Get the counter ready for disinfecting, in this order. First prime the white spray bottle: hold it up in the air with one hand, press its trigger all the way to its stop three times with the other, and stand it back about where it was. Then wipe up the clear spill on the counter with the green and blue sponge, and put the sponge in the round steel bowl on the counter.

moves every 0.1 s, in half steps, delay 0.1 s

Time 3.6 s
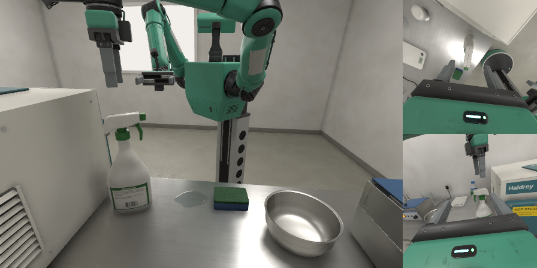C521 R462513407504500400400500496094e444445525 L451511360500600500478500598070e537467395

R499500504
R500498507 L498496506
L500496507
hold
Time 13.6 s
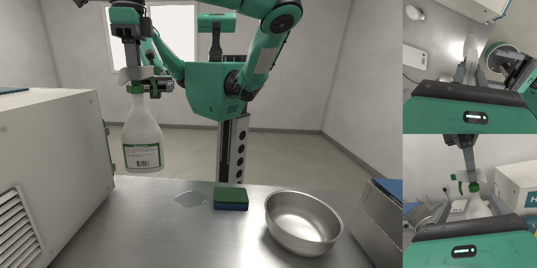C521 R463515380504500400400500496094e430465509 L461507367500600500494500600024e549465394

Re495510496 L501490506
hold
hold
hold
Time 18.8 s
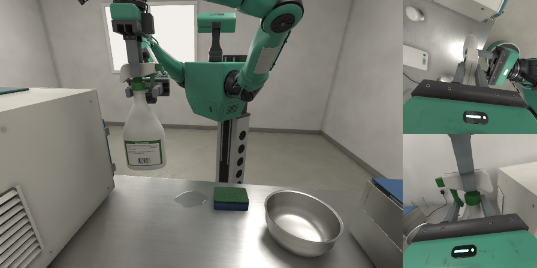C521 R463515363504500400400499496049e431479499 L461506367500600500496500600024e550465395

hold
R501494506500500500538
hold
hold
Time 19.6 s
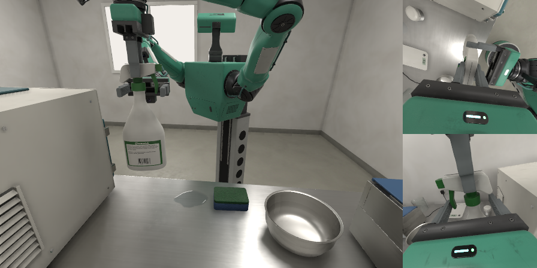C521 R463515363504500400400500496087e431478499 L461507367500600500496500600024e550465395

hold
hold
R500498523
R499498544
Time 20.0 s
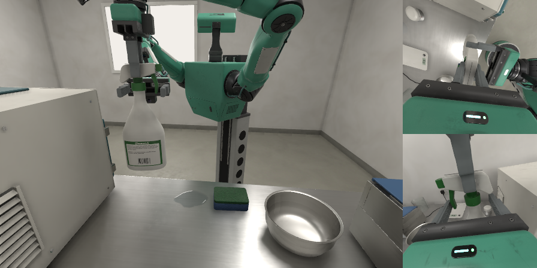C521 R463515363505500400400500495087e431479499 L461507367500600500496500600024e550465395

R497494573e473472535
R494494596498500499503e465464552 L499494504500498500500
R486496607 L491504498500494500500
R473498608500500500508 L481518488498488499500
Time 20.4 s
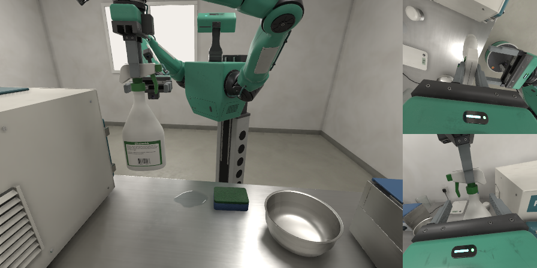C521 R462515380504500400400500496090e425472508 L461507367500600501495499600024e550465395

R453498600 L468538476498480499500
R439498589500500500508e439492577 L462556471500478500500
R431498583e440498578 L468566476500484500500
R433498574500500500503e442508579 L482564484500490500500
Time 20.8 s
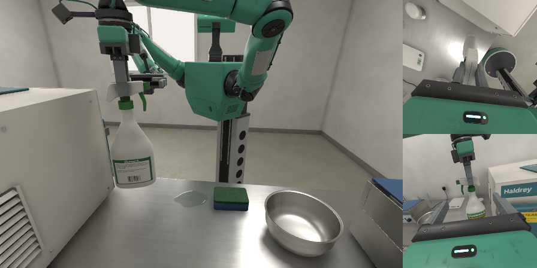C521 R451515401504500400400500496106e413467525 L454519361500600500481500598024e543468393

R448498558e455512562 L492554494
R468498538 L496544499
R487496520 L500532500
R497498508 L502520501
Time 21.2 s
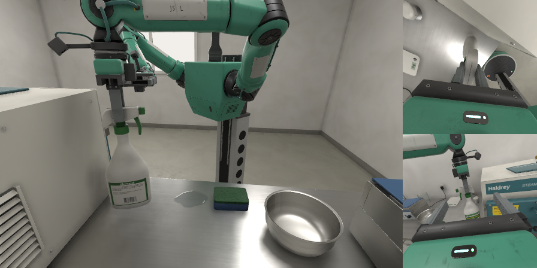C521 R441515412504500400400500496109e404468539 L451532359499600500478500598024e540473390

L502504504
L501494506
hold
hold
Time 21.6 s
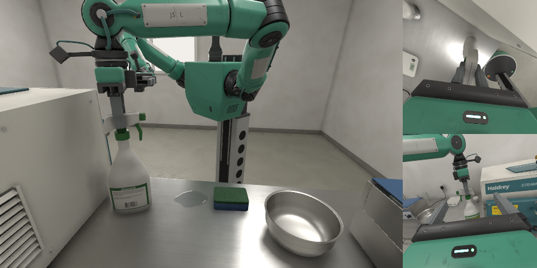C521 R441515412504500400400500496109e403468539 L451534359500600500478500598024e540474390

hold
hold
hold
hold
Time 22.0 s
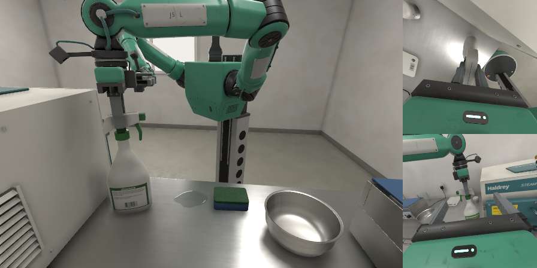C521 R441515412504500400400500496109e403468539 L451534359500600500478500598024e540474390

hold
R500498503 L502498504498500499536
hold
L502498504500500500500
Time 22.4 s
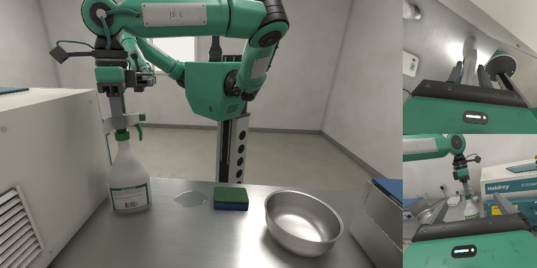C521 R441515412504500400400500496109e403468539 L451534359500600500478500598049e540474390

hold
L500500503
hold
hold
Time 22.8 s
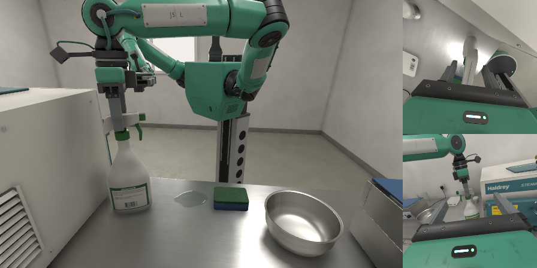C521 R441515411504500400400500496109e403468539 L451534359500600500478500598060e540474390

hold
hold
hold
hold
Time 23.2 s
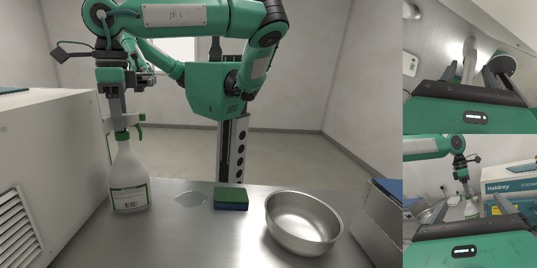C521 R441515411504500400400500496109e403468539 L451534359500600500478500598060e540474390

hold
hold
hold
L500482503
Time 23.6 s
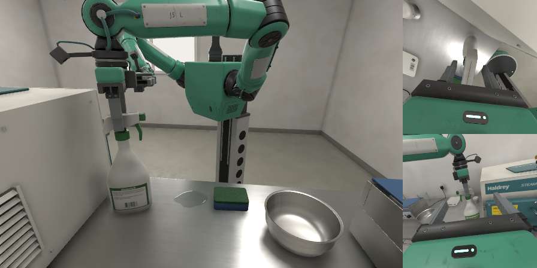C521 R441515411504500400400500496109e403468539 L451534359500600500478500598060e540474390

L500462503
L501434506
L508416506500500500503
L540428508500504500500
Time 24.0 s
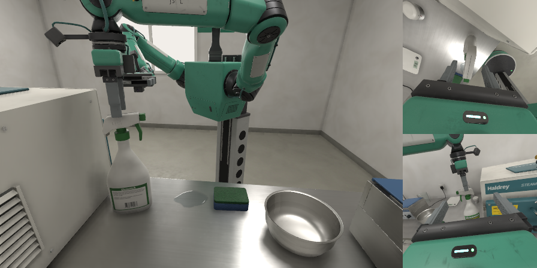C521 R441515411504500400400500496109e403468539 L451524359500600500478500598061e540472391

L575454507500506500500
L598478504500508500500
L604496506500510500506
L601514507500510500500
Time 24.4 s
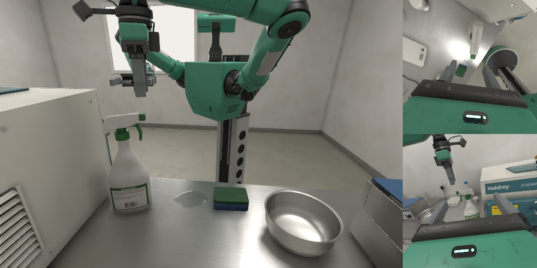C521 R441515412504500400400500496109e403468539 L468516359499600500483500599069e554469392

L597528509501510498503
R499498504 L588546507501510498500
L580560508501510498503
L572572508500510497500e565562487
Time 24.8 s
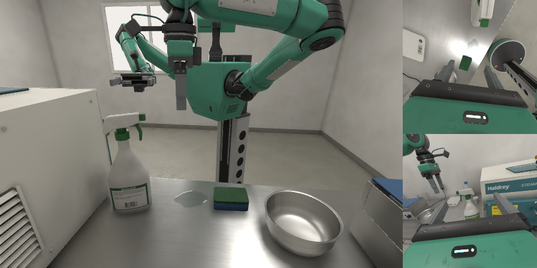C521 R441515412504500400400500496109e403469539 L489524360499600500491500600075e576476390

L564578506498510499500
L559584505500508500500
L556584505500508500505
L558584507501510498500
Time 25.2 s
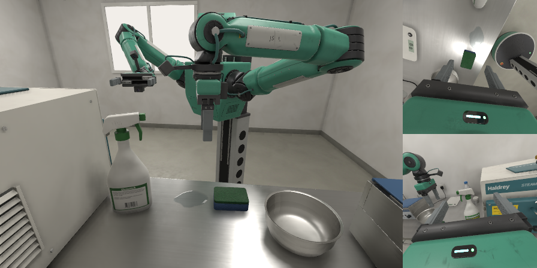C521 R441515411504500400400500496109e403469539 L503542361500600500498500600080e591490388

L556584505501510498503
L554582506500508500500
L551576506500508500500
L541556506500506500500
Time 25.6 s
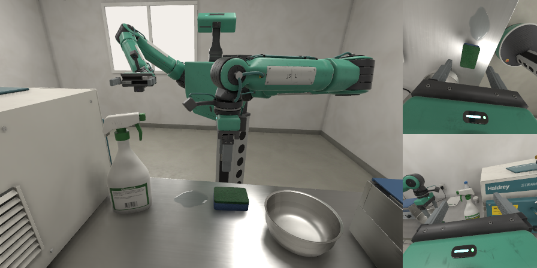C521 R441515411504500400400500496109e403469539 L516561361500600500505500600083e603507389

L525534504498504499500
L512514504
hold
L500496503500500500500
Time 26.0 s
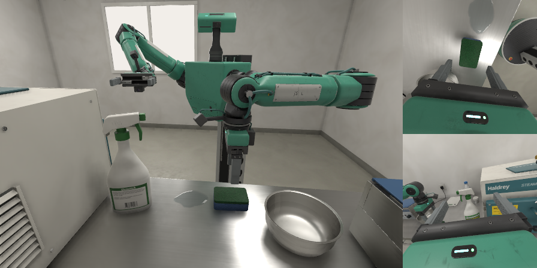C521 R441515412504500400400500496109e403469539 L520569361500600500508500600083e609517391

hold
hold
hold
hold
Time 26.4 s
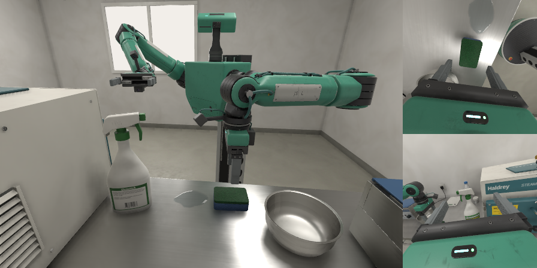C521 R441515411504500400400500496109e403469539 L520568361500600500508500600083e609517391

L500496500
hold
hold
hold
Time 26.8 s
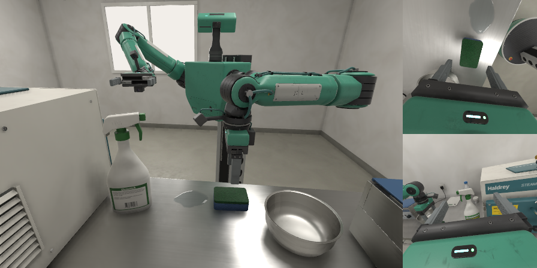C521 R441515411504500400400500496109e403469539 L520568361500600500508500600083e609516391

L500514503
L500532503500500500495
L500554503
L502570504
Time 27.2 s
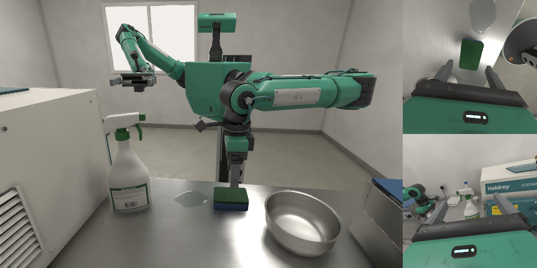C521 R441515412504500400400500496109e403469539 L520573361500600500508500600078e609517391

L502566504
L500552503
L500538503
L500528503e494502495
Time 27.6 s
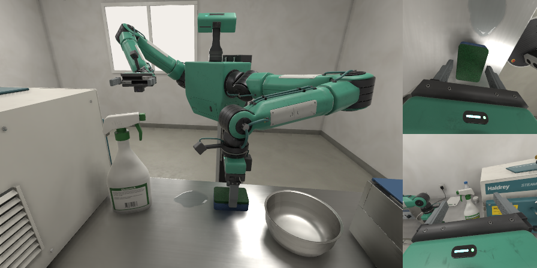C521 R441515411504500400400500496109e403469539 L520588361500600500508500600078e608517390

L500516503e495502496
hold
hold
L502496504500500500466
